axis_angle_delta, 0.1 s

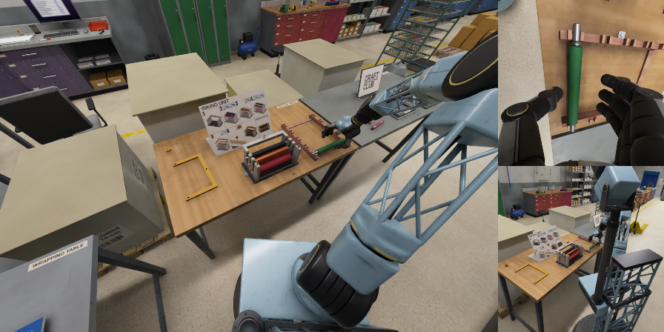R 746 -238 111, 29 18 -94, 80 50 34, 65, tips 0 -45 175, 30 43 178, 0 43 178, -30 43 178. Base. Head 3 52. Camera 16 207 769, 62 3 -79, 5 -100 0

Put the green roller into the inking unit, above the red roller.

position: 0.0 0.0 -0.9; rotation: -0.66 -0.59 -0.45 0.3; gripper: 6.5; thumb: 0.0 0.0 0.0; middle: 0.0 0.0 0.0
base: 0.0 0.0 0.0
